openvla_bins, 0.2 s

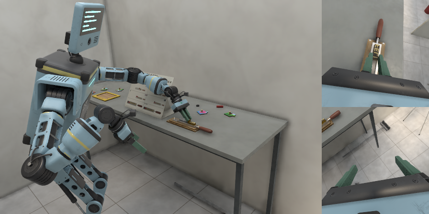R -93 158 1072, 62 63 46, 33 32 -89, 110. L 173 73 1562, 52 83 -21, -71 28 -64, 16. Base. Camera 701, -6 -93 -36

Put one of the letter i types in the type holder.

128 128 128 128 128 128 255 129 132 129 128 128 128 19 128 128 128
